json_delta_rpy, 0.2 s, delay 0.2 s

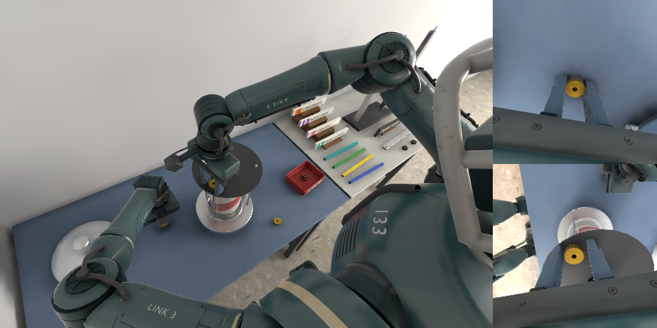R 408 152 278, 1 0 -100, 97 23 1, 33. L 511 274 15, 0 0 -100, 1 -100 0, 24. Base. Camera 122 315 766, 47 -43 -77, -56 -82 11

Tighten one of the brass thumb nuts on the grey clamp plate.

{"right": {"position": {"x": 0.6, "y": -0.7, "z": -0.4}, "rotation": {"roll": 0.0, "pitch": 0.0, "yaw": 18.2}}, "left": {"grip": 0.18}}
